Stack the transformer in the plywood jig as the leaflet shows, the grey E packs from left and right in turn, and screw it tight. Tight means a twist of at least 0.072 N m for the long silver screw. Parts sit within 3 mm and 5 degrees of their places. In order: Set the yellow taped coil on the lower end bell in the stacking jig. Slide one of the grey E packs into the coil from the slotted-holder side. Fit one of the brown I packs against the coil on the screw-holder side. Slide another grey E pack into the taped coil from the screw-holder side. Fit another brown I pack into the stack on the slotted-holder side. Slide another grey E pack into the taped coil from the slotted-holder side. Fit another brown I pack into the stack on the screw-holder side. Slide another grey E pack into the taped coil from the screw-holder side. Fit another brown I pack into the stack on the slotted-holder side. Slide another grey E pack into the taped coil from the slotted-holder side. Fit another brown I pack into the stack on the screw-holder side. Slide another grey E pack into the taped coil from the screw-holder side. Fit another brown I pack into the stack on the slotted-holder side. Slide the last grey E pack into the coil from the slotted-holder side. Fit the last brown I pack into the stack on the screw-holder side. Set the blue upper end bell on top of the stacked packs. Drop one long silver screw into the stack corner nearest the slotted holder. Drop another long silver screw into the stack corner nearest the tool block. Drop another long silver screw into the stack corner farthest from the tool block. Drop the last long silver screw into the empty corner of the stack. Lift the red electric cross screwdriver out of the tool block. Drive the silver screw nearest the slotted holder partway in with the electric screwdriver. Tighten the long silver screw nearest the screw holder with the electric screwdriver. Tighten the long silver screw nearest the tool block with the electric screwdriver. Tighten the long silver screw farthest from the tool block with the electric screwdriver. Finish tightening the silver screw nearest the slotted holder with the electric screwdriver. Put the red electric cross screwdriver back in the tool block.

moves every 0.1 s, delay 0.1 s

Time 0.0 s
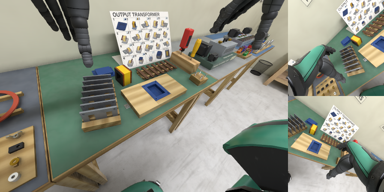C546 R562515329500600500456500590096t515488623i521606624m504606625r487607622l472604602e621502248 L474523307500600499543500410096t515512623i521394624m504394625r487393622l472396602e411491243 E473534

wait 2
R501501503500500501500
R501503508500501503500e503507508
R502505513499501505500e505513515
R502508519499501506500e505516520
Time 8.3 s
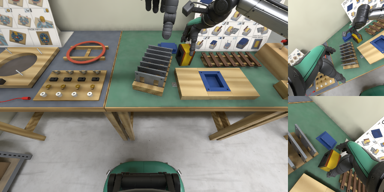C556 R551572370500600501488499599095t515492624i521602626m504602625r488603622l473598605e607534279 L511520313499600500499500400096t515512623i521394624m504394625r487393622l472396602e427488284 E500542

R500513500
R501509500
R500505500
hold
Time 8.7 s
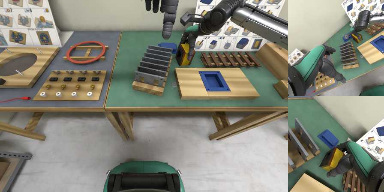C556 R551576370500600502487498599095t515492624i521602626m504602625r488603622l473598605e607535278 L511520313499600500499500400096t515512623i521394624m504394625r487393622l472396602e427488284 E500542

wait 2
Rt500507500i500497500m500495500r500495500l500494503
R500500500
Rt500506500i500496500m500495500r500495500l500495502
Rt500506500i500497500m500495500r500495500l500495501
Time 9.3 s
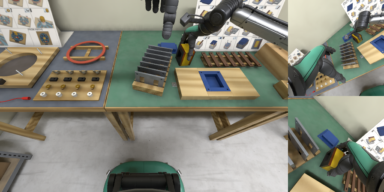C556 R551576370500600502487498599085t515498624i521599626m504598625r488598622l473592608e607535278 L511520313499600500499500400096t515512623i521394624m504394625r487393622l472396602e427488284 E500542

Rt500506500i500496500m500495500r500495500l499495501
Rt500506500m500495500r500495500l499497500
Rt500501500i500497499m500495500r500495500l499500499
Ri500497499m500495500r500495500l499502499
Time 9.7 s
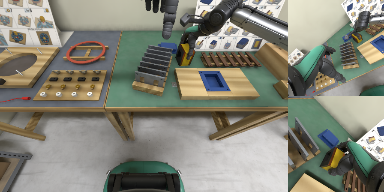C556 R551576370500600502487498599075t515502624i521594626m504592625r488592622l473583611e607535278 L511520313499600500499500400096t515512623i521394624m504394625r487393622l472396602e427488284 E500542

Ri500496500m500495500r500495500l499503498
Ri500494500m500495500r500495500l499503498
Ri500494500m500495500r500495500l499507498
Ri500495500m500501500r499500500l499508498
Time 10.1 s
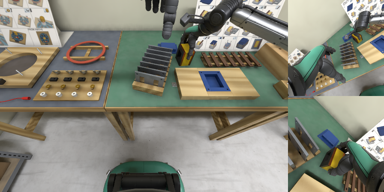C556 R551576370500600502487498599071t515501624i521588625m504587625r488587622l473582611e607535278 L511520313499600500499499400096t515512623i521394624m504394625r487393622l472396602e427488284 E500542

Rt500503500i500499500m499500500
Rt500514500i500495500m500497499r500499500
Rt501526499i500488500m500493499r501497500l500501500
Rt502532497i500484499m501491499r501496500
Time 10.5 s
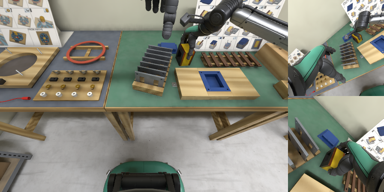C556 R551576370500600502487498599068t515504624i521586625m504587625r487587622l472590609e607535278 L511520313499600500499500400096t515512623i521394624m504394625r487393622l472396602e427488284 E500542

Ri500484499l500499500
Rt501532497i500483499m500490499r500495500
Rl500499500
Rl500498500
hold
R500496500
R500489499l500499500
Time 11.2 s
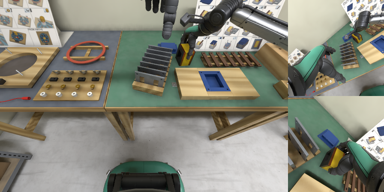C556 R551576370500600501487499599067t515504624i521586625m504586625r487586622l472587609e607535278 L511520313499600499499499400096t515512623i521394624m504394625r487393622l472396602e427488284 E500542

R500482499e500490501
R499477499
R499479499l500499500
hold
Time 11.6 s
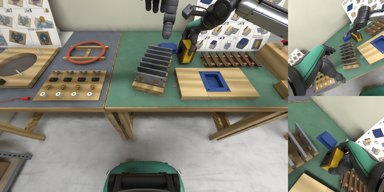C556 R551569370500600502487499599067t516504624i521586625m504586625r487586622l472585609e607532279 L511520313499600500499500400096t515512623i521394624m504394625r487393622l472396602e427488284 E500542

hold
hold
R500494499l500499500e499503500 L500496498e501504504
R500484498e495505500 L500488497501500500500e504508509
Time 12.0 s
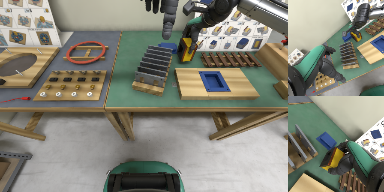C556 R551569370500600502487499599067t516504624i521586625m504586625r487586622l472584609e607533279 L511520313499600499499499400096t515512623i521394624m504394625r487393622l472396602e427489284 E500542

R500475498501500500500e491503499 L500480497e507507511
R499470498e488499498 L499474497e509503509
R500471498e486497499 L499473497e510501507
R500477499l500499500e487495499 L500479499e508500504
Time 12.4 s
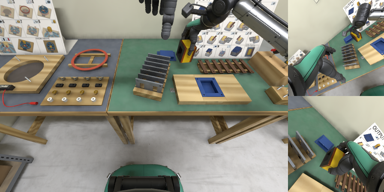C553 R551567374500600503488497599067t516504624i521586625m504586625r487586622l472584609e602543283 L511519317499600500499500400096t515512623i521394624m504394625r487393622l472396602e430500293 E500542

R500482500e487495498 L500484501e508501503
R499487500499500500500e486496497 L500488502e508503503
R499494500e486501498 L500494502499500500500e508509504
Re491506499 Le506511504
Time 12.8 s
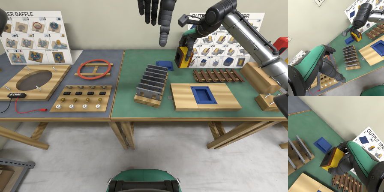C550 R551572379500600502488498599067t516504624i521586625m504586625r487587622l472583609e597552286 L511524322500600500499500400096t515512623i521394624m504394625r487393622l472396602e434512298 E500542

hold
R500497500
hold
hold
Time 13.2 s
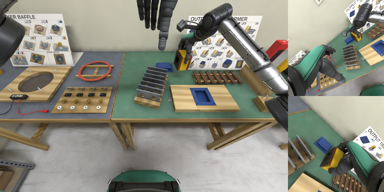C551 R551573379500600502488498599067t516504624i521586625m504586625r487587622l472583609e596553285 L511524322499600499499499400096t515512623i521394624m504394625r487393622l472396602e434514299 E500542

R502497495
R505499491500501500500
R511503482500502500500
R516507471500502500500
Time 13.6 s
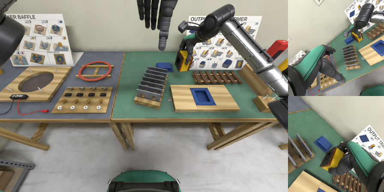C551 R554574375500600502489498599067t516504624i521586625m504587625r487587622l472583609e600555282 L511524322500600499499499400096t515512623i521394624m504394625r487393622l472396602e434513299 E500542

R522510462500503500500
R525512456500504500500 L500499498
R527513453499504500500
R527513453499503500500
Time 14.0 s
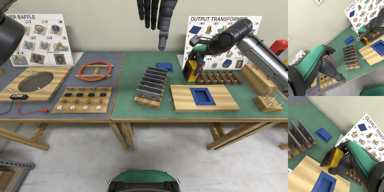C550 R564580357500600502494498600067t516504624i521586625m504586625r487587622l472583609e614557266 L511524322500600499499499400096t515512623i521394624m504394625r487393622l472396602e434514299 E500542

R526512457499503500500e532480453
R523511462499503500500
R517507471500503500500
R510504481
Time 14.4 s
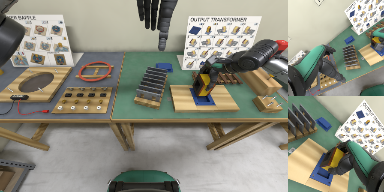C550 R573586341500600502498498600067t516504624i521586625m504586625r487586622l472583609e625548248 L511525322500600499499499400096t515512623i521394624m504394625r487393622l472396602e434514299 E500542

R505500491
R501499497499500500500
hold
hold
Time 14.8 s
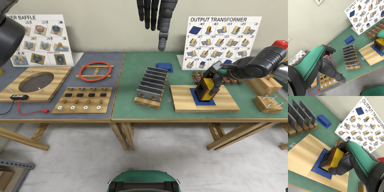C550 R574587339500600501499499600067t516504624i521586625m504586625r487586622l472583609e626545246 L511525322499600499499499400096t515512623i521394624m504394625r487393622l472396602e434514299 E500542

hold
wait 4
R500496499
hold
hold
